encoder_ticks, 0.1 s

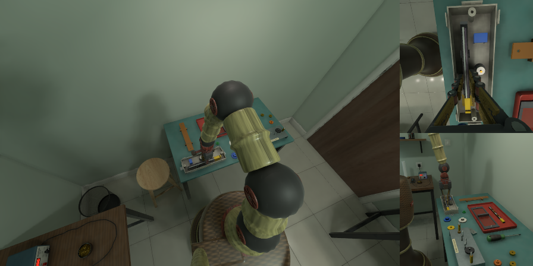R joints -11 18 49 101 -1 13 89, 445 80 788, 0 0 -100, 98 21 -1, 16. Torso joints 266. Base. Camera 46 182 1745, 55 -8 -83, -15 -99 0
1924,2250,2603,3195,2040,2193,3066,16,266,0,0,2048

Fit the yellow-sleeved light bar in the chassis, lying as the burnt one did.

1924,2252,2604,3194,2039,2192,3067,31,266,0,0,2048
